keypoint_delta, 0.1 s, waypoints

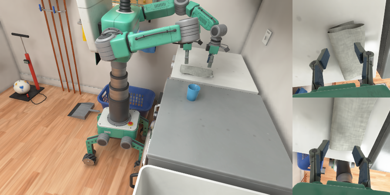R 315 529 1149, 15 99 -3, -20 0 -98, 57. L 464 530 1122, 2 100 0, -21 0 -98, 59. Base. Camera 1455, 5 60 80, 100 -7 0

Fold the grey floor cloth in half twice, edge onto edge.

R506510502494500464509500535 L507511501507500542491499465 B500500500
